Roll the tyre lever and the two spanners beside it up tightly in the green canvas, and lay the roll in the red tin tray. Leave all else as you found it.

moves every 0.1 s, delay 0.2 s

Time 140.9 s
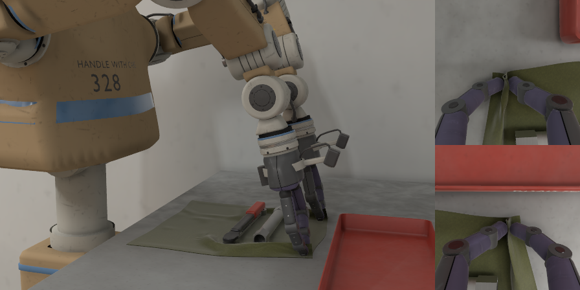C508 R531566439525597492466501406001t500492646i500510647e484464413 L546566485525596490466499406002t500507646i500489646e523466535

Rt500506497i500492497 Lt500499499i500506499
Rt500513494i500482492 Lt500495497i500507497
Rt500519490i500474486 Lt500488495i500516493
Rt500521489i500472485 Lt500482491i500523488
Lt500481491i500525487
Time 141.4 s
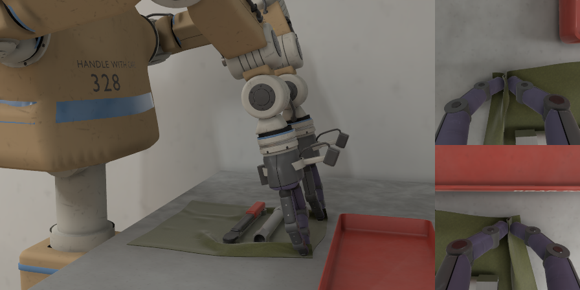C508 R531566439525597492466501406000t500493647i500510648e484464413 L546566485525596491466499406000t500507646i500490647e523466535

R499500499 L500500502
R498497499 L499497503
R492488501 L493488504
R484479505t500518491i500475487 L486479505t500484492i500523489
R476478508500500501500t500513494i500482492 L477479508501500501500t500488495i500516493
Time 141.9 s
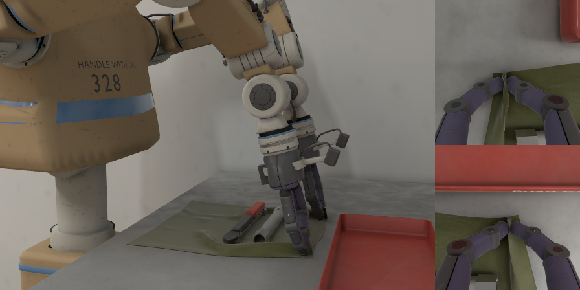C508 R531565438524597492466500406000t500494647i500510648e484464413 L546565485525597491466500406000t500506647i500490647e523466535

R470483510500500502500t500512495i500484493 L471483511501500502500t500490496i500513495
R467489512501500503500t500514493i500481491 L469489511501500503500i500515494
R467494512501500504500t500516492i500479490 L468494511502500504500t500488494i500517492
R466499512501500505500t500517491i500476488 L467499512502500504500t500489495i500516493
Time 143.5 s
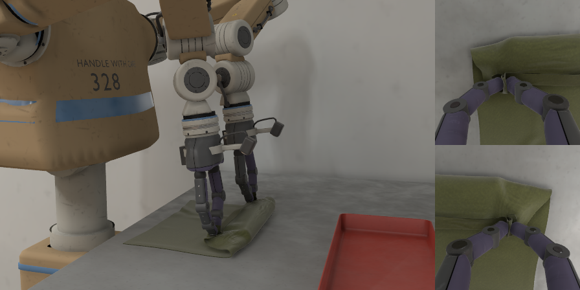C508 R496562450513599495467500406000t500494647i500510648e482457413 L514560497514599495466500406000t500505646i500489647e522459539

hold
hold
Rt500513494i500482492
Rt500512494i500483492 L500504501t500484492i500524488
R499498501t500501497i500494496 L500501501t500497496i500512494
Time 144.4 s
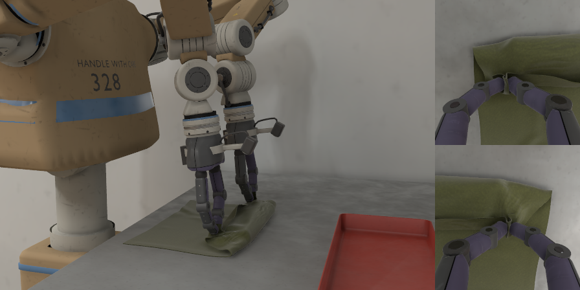C508 R497561451513599495467500406003t500491646i500510646e482457413 L514560497513599495466500406001t500508645i500490645e522459539

R476488507505500513500t500497500i500504500 L476487510505500513500t500503500
R465491508506500517500 L467491516507500517500
R457496509507500519500 L461498521507500519500
R455502508507500519500 L459504522506500519500
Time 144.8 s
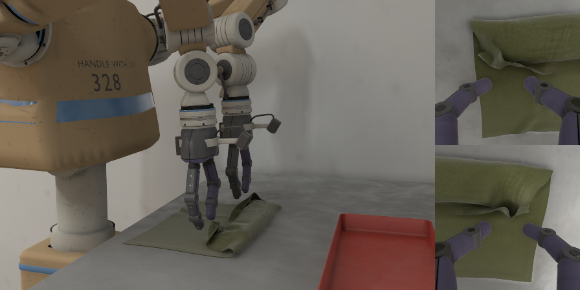C508 R491558452503600499466500406036t500473646i500526646e480455410 L508557499503600499466500406037t500527646i500474646e522456541

R460508507506500517500 L463510521506500517500
R468516506504500512500 L471517516505500512500
R480519504502500507500 L481520510503500507500
R489517503e505514503 L489518505
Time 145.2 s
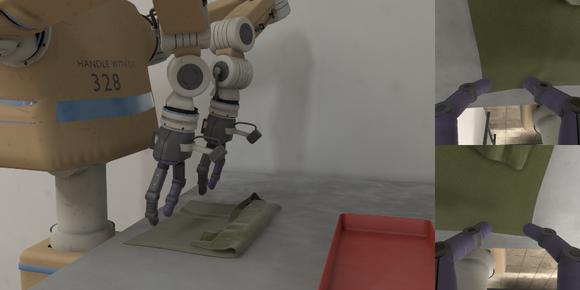C508 R472559456477597509467501406036t500473646i500526646e481461404 L491559508477597508466500406036t500527646i500474646e525462545

R495512501 L495512502
R497506501 L497506501
hold
Lt500499500i500502500
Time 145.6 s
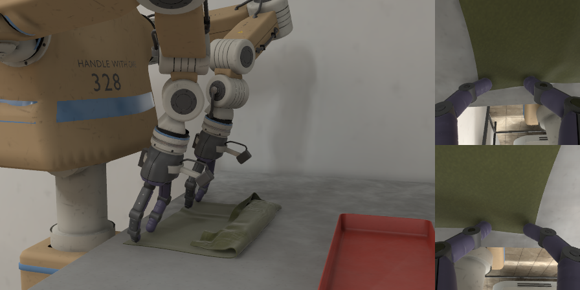C508 R467566457471595511467500406036t500473646i500526646e483468405 L486566511471595511466500406036t500527646i500474646e526469544

R499501500i500500501 Lt500495499i500508498
Lt500491498i500514497
L499501501t500490497i500514496
L500500501t500493499i500507499
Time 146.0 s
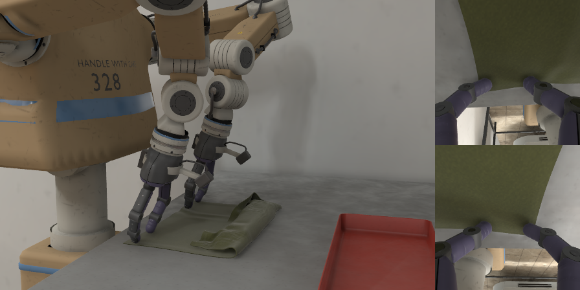C508 R466566457471595511466500406036t500473646i500526646e483468405 L485566511471595510466500406034t500526645i500475646e526469544

Ri500501501 Lt500508502i500489503
Lt500512504
R499499500 L499499500t500513504
Lt500511503i500493502
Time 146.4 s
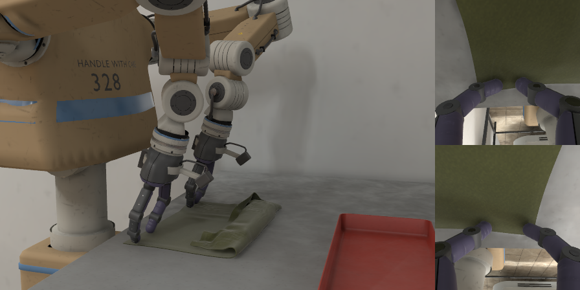C508 R466566457471595510467500406036t500473646i500526646e483468405 L485566511471595510466500406017t500518644i500485644e527469544

Lt500510502i500494501
Li500495501
Lt500507501
hold
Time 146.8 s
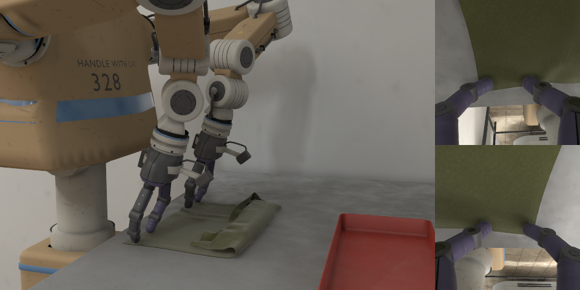C508 R466566457471595510467500406036t500473646i500526647e483467405 L486566511471595510466500406035t500527646i500475646e527469544

R499500500 Li500496501
R499501500i500501501
Lt500504501
Ri500502501 Lt500503501
hold
Lt500502501
hold
Lt500502501
R499501501t500505500i500495500 L498501500t500501501
R499501502 L498501499i500497502
R500501503t500505500 L498501498
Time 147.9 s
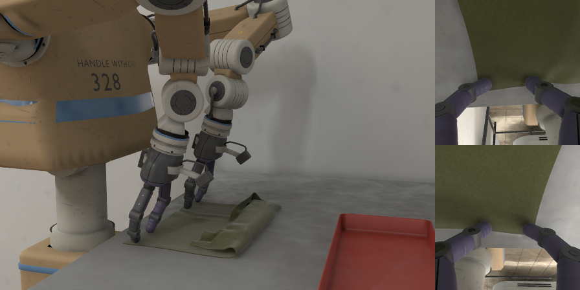C508 R466566457470595510467500406036t500473646i500526647e483468406 L485566511471595510466500406038t500528646i500474646e526469544

R500500503t500505500i500495500 L498501497
R500501503t500505500i500495500 L497501496t500502500i500499501
R500501503t500505500 L497501496t500501500
R500501503t500505500i500496500 L498500496i500502500
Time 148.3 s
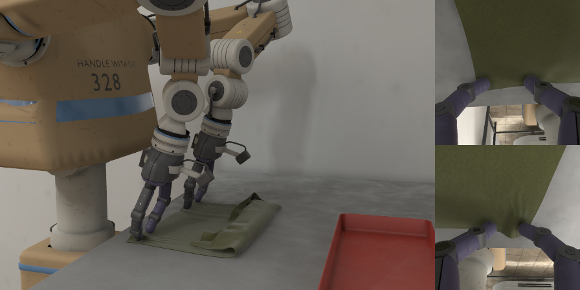C508 R467566459471595511467500406024t500480646i500520646e483468406 L485566510471595511466501406040t500528647i500471647e526469543

R500501503t500505500i500496500 L498500496i500503500
R499501502t500504500i500496500 L497501496t500499500i500504500
R499501502t500504500i500496500 L497500496t500498499i500505499
R500501503t500504500i500496500 L497500496i500506499
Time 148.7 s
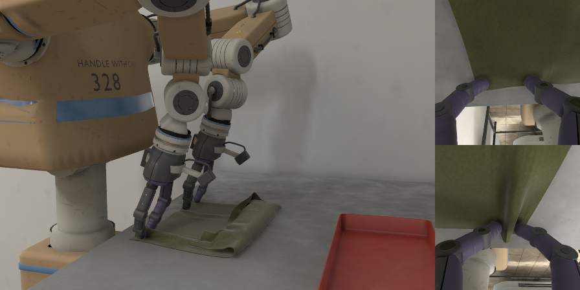C508 R467566460471595511467500406013t500485646i500515646e483468407 L485566509471595511466501406042t500528647i500470648e526469542

R500501503t500504501i500496501 L498500496
Rt500504501i500497501 L498500497i500503500
R499501501t500504501i500496501
Rt500505500i500495500 Li500502500
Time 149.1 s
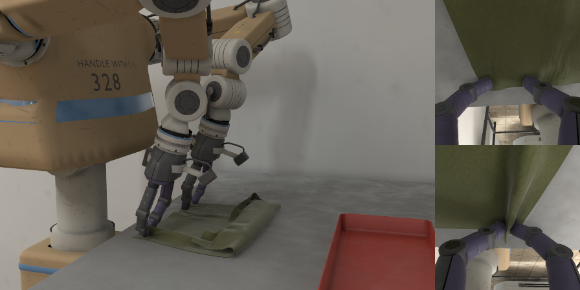C508 R468566461471595511467500406003t500491646i500510646e484468409 L484566507471595511466500406035t500526646i500475647e526469540

Rt500506500i500494500 L498501499
Rt500504499i500498499 Li500501500
R498502499t500508496i500489495
Rt500514493i500479490 L499501500
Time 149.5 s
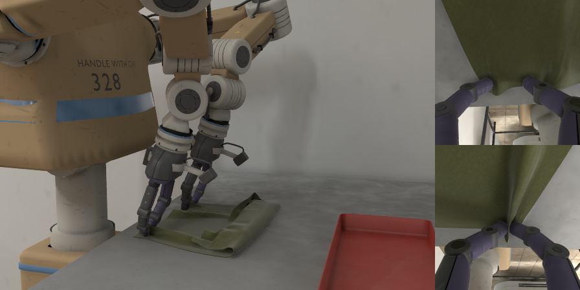C508 R468566462471595511467500406000t500493647i500510648e484468409 L484566507471595511466500406034t500526646i500475646e525470540

Rt500519490i500472485 Lt500501501
hold
Li500500501
hold
Li500499500
L499500500
hold
L499501500t500502501
Li500499501
hold
Li500498501
Lt500503500
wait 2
L499500500
hold
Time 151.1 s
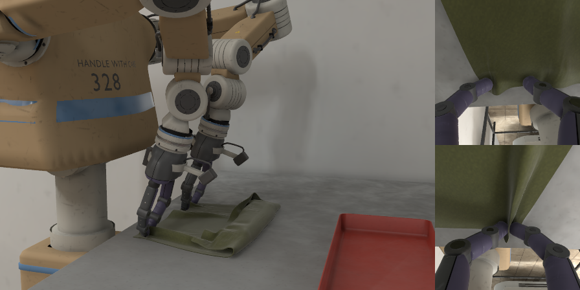C508 R468566461471595511467500406000t500493647i500509647e484468409 L484566507471595510466500406036t500527646i500475646e526470540

L499501500i500497501
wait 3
L499497500t500506500i500491500
L499493500t500507500i500490500
L499491500t500504500i500494500
L499492500t500499500i500500499
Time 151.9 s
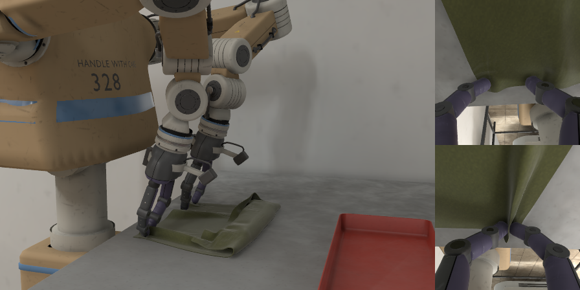C508 R468566461471595511467500406000t500493647i500509647e484468409 L484565507471595511466500406044t500531646i500470647e525469540

L498495500t500498500i500502500
Li500502500
hold
Li500501500
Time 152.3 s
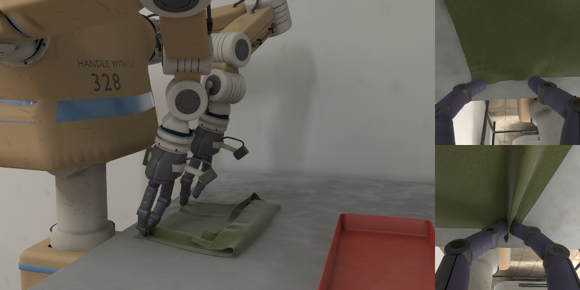C508 R468566461471595511467500406000t500493647i500509647e484468409 L484563507471595510466500406047t500532646i500468646e525467541

hold
hold
hold
L499499499
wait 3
L500500503t500495500i500505500
L500502506
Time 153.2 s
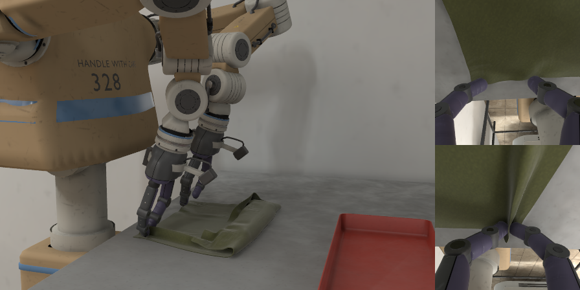C508 R468566461471595511467500406000t500493647i500509647e484468409 L484563507471595510466500406046t500532646i500469647e525467541

L500503507t500499500i500501500
L500503506t500492498i500511497
L500503504t500499500i500501500
L500504502t500493498i500509498
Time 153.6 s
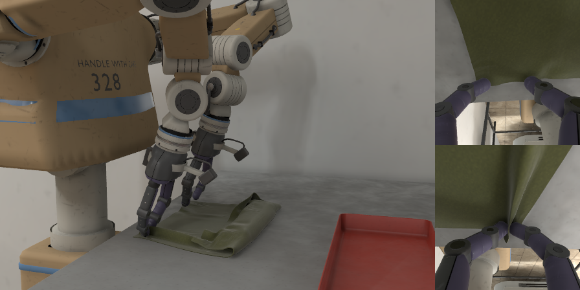C508 R468566461471595511467500406000t500493647i500509647e484468409 L484564509471595510466500406039t500528646i500472646e526468542

L500503501t500503501i500497501
L499502500i500497501
hold
hold
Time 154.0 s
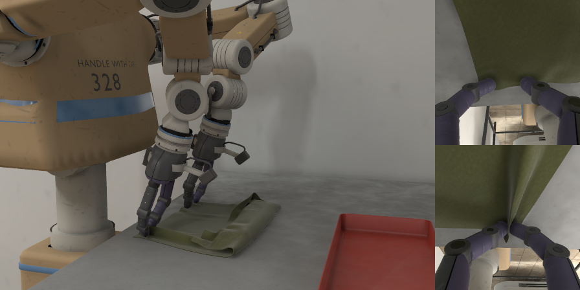C508 R468566461471595511467500406000t500493647i500509647e484468409 L485566510471595510466500406030t500524645i500477645e526470543

Lt500497501i500503501
L498500499
L498501498t500496500i500504500
L497501497t500495500i500505500
L497501497t500495500i500505500
L498501497t500496500
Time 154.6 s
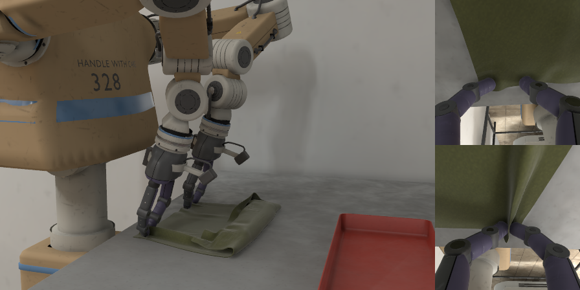C508 R468566461471595511467500406000t500493647i500509647e484468409 L485566509471595510466500406026t500521646i500479646e526470543

L498501497t500495500i500504500
L498501497t500496500i500504500
L498501498t500496500i500504500
L498501498t500496500i500504500
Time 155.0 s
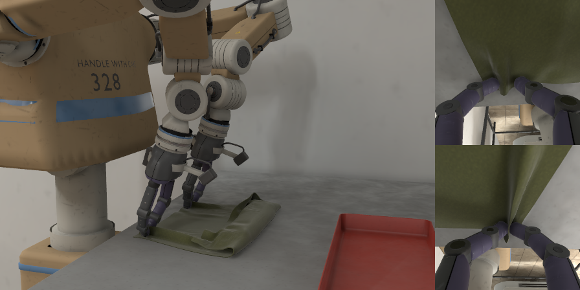C508 R468566461471595511467500406000t500493647i500509647e484468409 L484566508471595510466500406015t500515646i500483646e526470541

L498501497t500496500i500504500
L498501497t500496500i500504500
L498501498t500496501i500504501
L498500499t500497501i500504501
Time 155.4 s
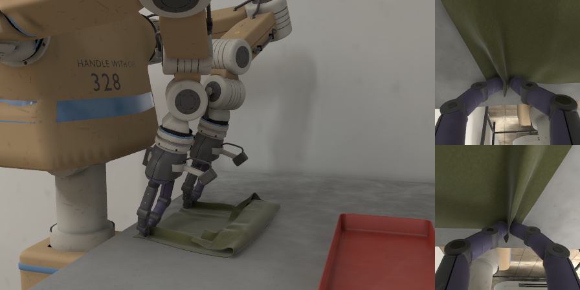C508 R468566461471595511467500406000t500493647i500509647e484468409 L484566506471595510466500406006t500510645i500488646e526470540

L498501500t500496500i500504500
Lt500495500i500506500
L498501500t500494500
Li500502499
Lt500492496i500512495
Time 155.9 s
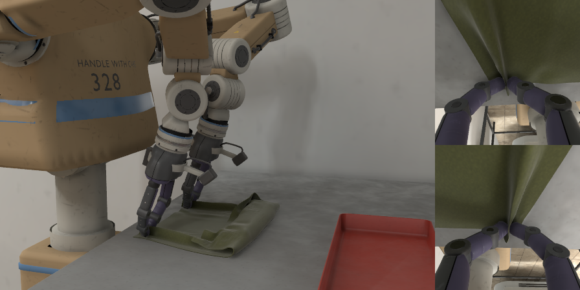C508 R468566461471595511467500406000t500493647i500509647e484468409 L483566506471595510466500406000t500507647i500490647e525470539

Lt500486492i500522489
Lt500481489i500530484
Li500529485
R498499499 L499499501t500481490
R499494499 L499495500
R503482499499500498500 L503482498499500498500
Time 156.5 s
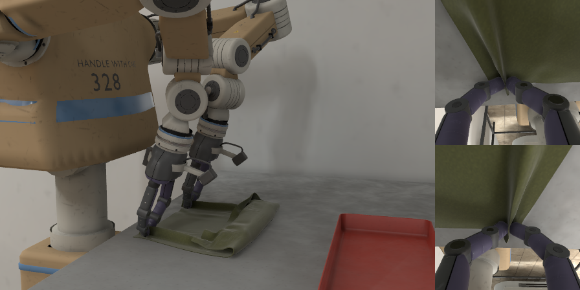C508 R468566461471595511467500406000t500493647i500509647e484468409 L483566506471595510466500406000t500506647i500490647e525470539

R508470497499500496500t500514493i500479490 L508470497499500497500t500486493i500522490
R516462494498500494500t500510496i500485494 L516462495498500495500t500490496i500516494
R523461491497500493500t500511495i500484493 L524461492498500493500t500488494i500519492
R531465489497500492500t500513494i500481492 L530466489498500492500t500486493i500521490
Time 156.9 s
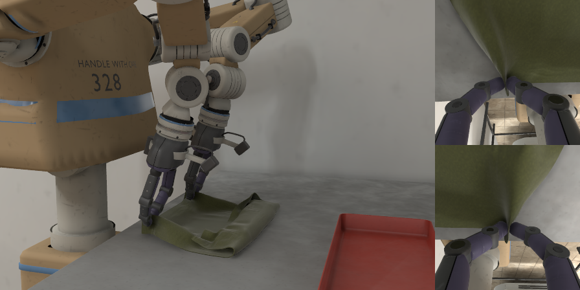C508 R470559461474596510466501406000t500493647i500509647e482462408 L486559505473596509466500406000t500506647i500490648e525464541

R535472488497500492500t500514493i500479490 L534473487497500491500t500484492i500523489
R540481486496500490500t500513494i500481492 L540481485496500490500t500486493i500521490
R542492485496500489500t500510496i500485494e496489506 L542492485496500489500t500488494i500518492
R542504485495500488500t500512495i500483493 L542505485496500487500t500486493i500521490
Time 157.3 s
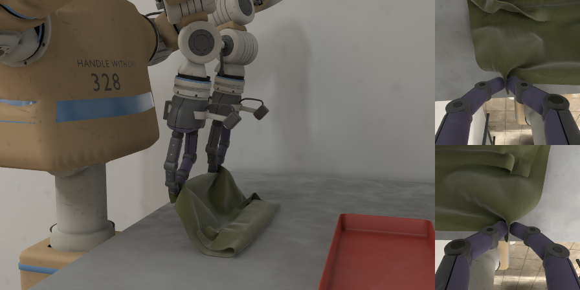C508 R483545456485599506466501406000t500493647i500509647e476450406 L499545500485599505466500406000t500506647i500490648e521452545

R539515486495500487500t500514494i500480491 L539515486496500487500t500484492i500523489
R536525487495500486500t500515492i500478489 L536525487495500486500t500483491i500525487e502513488
R532531489495500486500t500517491i500476487 L532531489495500486500t500481490i500527485
R524533491496499487500t500518490i500473486 L525533491495500487500i500528485
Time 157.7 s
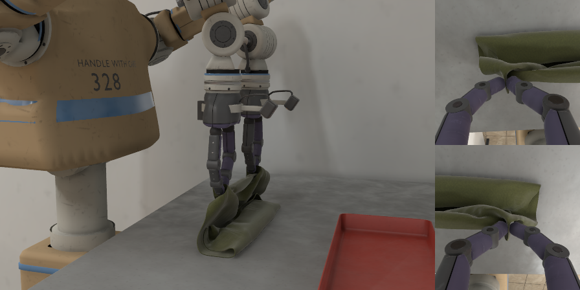C508 R502546449501600500466500406000t500493647i500509648e476448409 L517546494501600500466500406000t500506647i500490648e520452542

R519532493496499488500t500519490i500472485 L519532493496500489500
R512526496497500491500 L512526496497500491500
R506518498498500494500 L506519498497500494500
R502510499499500496500t500517492i500476488 L502510499498500496500t500483491i500525487
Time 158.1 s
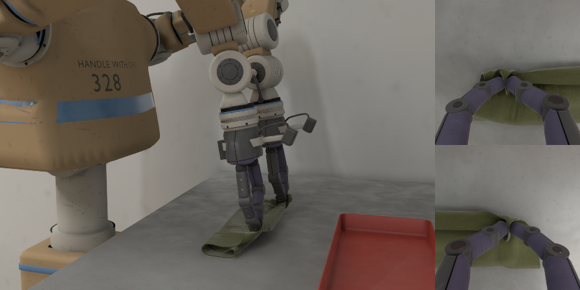C508 R514559445519598493467500406000t500493647i500509647e481457412 L530560489518598494467500406000t500506647i500490648e522460538

R500503500t500512494i500483492 Lt500488494i500518492
Rt500510496i500485494 Lt500489495i500516493
hold
hold
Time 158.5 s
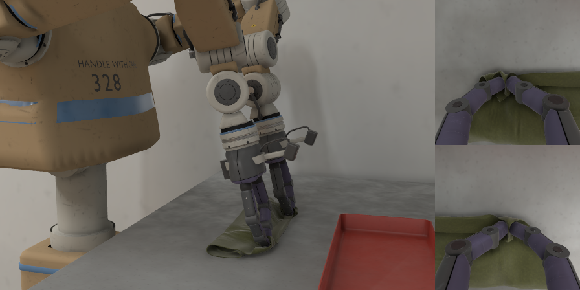C508 R516565444525597491467500406000t500493647i500509648e483461413 L532565489524597492467500406000t500506647i500490648e523464536

Rt500508496i500487494 Lt500492496i500514494
R499497500t500493499i500503498 L499498500t500507500i500498499
R500496500t500473500i500524500 L500496500t500528500i500476500
R501494500500501500500t500466500i500534500 L501493500500499500500t500532500i500466499
R502486497501507502500t500472499i500530500 L504485501500492502500t500529498i500470499
R503478494502514504500 L506477503501485505500
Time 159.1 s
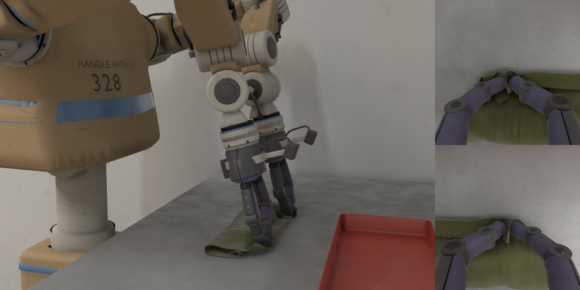C508 R517564444525597491467500406013t500484647i500514647e483461413 L532564488524597492467500406013t500516647i500486647e523463536

R499478494503521504500 L503478505500478506500t500507499
R494484496504526504500t500498500 L498484507499473505500t500502500
R491490498504527503500 L494491509499472505500
R489494499504528503500e500500498 L492495510499471505500
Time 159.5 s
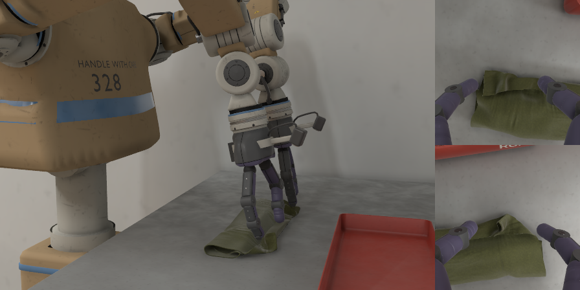C508 R517557442519598490449501414070t500456646i500543647e481457411 L534557490520598496486499401070t500544646i500457647e522460538

R488496499503528502500 L491496510499471504500
R488496499503527502500 L491496510499472504500
R487497499504527502500 L491496510499472504500
R487497499504527503500 L491496510499471504500
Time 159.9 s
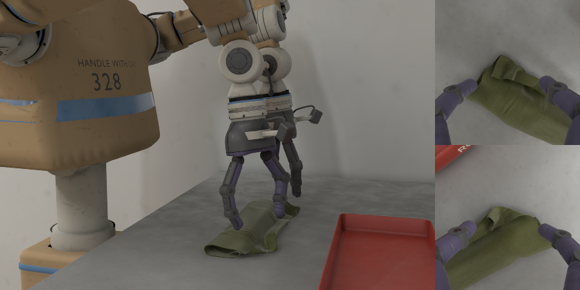C508 R513554441511599490419503442072t500455646i500544647e481457410 L531554494514599502530497405072t500545646i500456646e523460540

R488497499503527503500 L492497509498472505500e503501510
R489496499503528502500 L492498509496472506500e502496515
R489498500504527501500 L492499508493474507500e505500525
R490500501504526501500 L492500507490476508500e508508534
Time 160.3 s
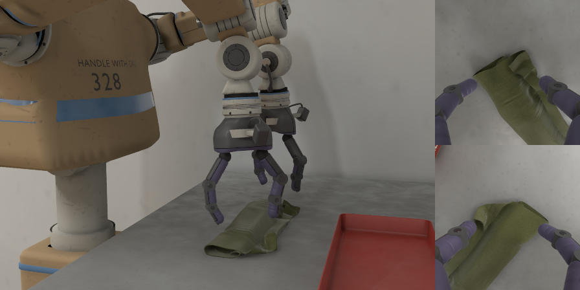C508 R508553440503600492402502479072t500455646i500544647e480458406 L528553498506600503567499425072t500545646i500456646e524461544

R492501502503522500500 L494500505489480507500
R494501502503519500500 L495501503490484506500
R494501501503515500500 L496501502492488505500
R495501500502511500500 L496501502494491504500
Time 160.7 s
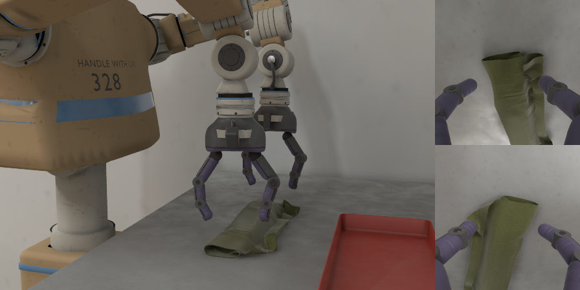C508 R504554441500600497401501517072t500455646i500544647e479461401 L525554500496599490589499454072t500545646i500456646e527463557

L498499500496495502500
hold
hold
R498508500 L499509500
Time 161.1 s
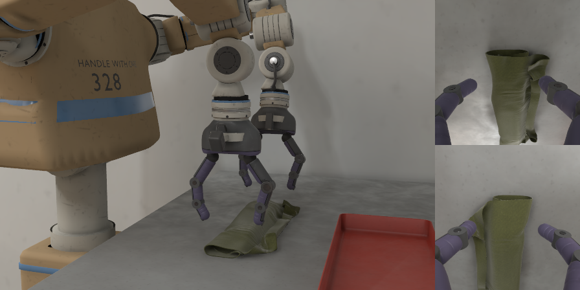C508 R503554441500600500406500533072t500455646i500544647e479463399 L524554501493598480594500467072t500545646i500456646e528466565

R497518500 L499519500
R496522500 L499522500
R497519500 L500519500
R497515500 L499515500
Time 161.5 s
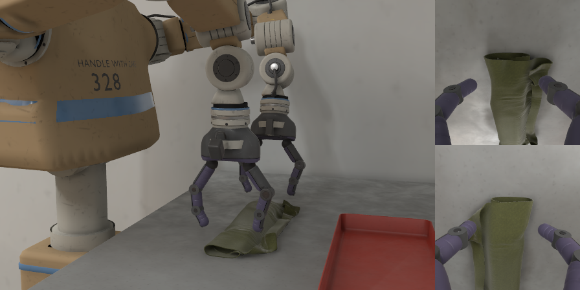C508 R502558441500600500406500533072t500455646i500544647e480465399 L524559500492598480594500467072t500545646i500456646e528469564

R497511500 L499510500
R498505500 L499505500
hold
hold
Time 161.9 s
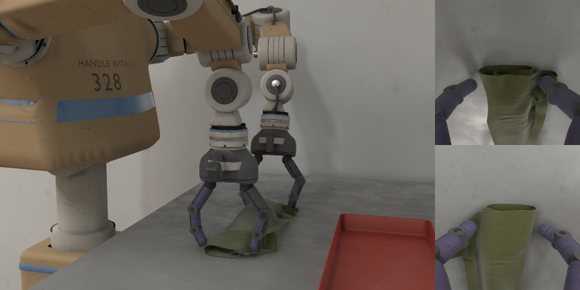C508 R502566441500600500406500533072t500455646i500544647e481470399 L524566500492598480594500467072t500545646i500456646e529474563

hold
Rt500505500i500495500 Lt500495500i500505500
hold
Rt500505500i500495500 L499499501t500495500
Rt500505500i500495500 Lt500495500i500505500
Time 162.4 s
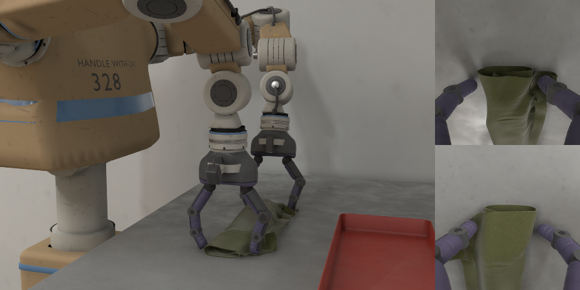C508 R502566441500600500406500533068t500458646i500542647e481471399 L524566500493598480594500467069t500543646i500458646e529474563

Rt500505500i500495500 Lt500495500i500505500
Rt500505500i500495500 Lt500495500i500505500
Rt500505500i500495500 Lt500495500i500505500
Rt500505500i500495500 Lt500495500i500505500
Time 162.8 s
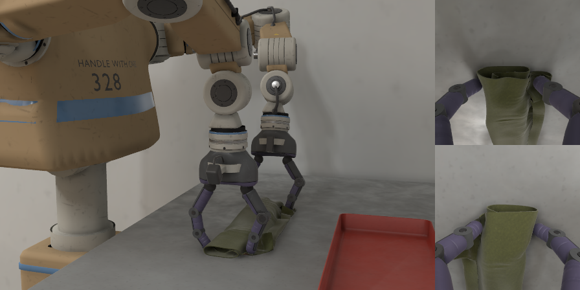C508 R502566441500600500406500533056t500463646i500536647e481471399 L524566500493598480594500467058t500538646i500463646e529474564

R499500500t500505500i500495500 Li500505500
Rt500505500i500495500 Lt500496500i500505500
Rt500505500i500495500 Lt500496500i500505500
Rt500505500i500495500 Lt500496500i500505500
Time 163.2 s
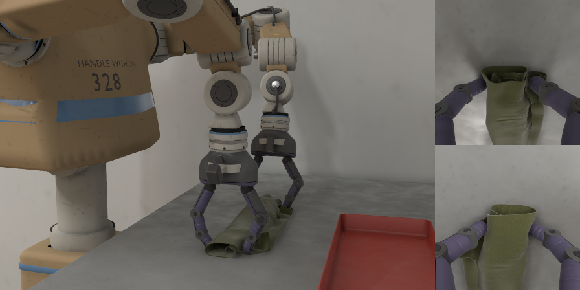C508 R502566441500600500406500533046t500469646i500531647e481471399 L524566500493598480594500467047t500533646i500469646e529474564

Rt500505500i500495500 Lt500496500i500504500
Rt500505500i500495500 Lt500496500i500504500
Rt500505500i500495500 Lt500496500i500504500
Rt500505500i500495500 Lt500496500i500505500
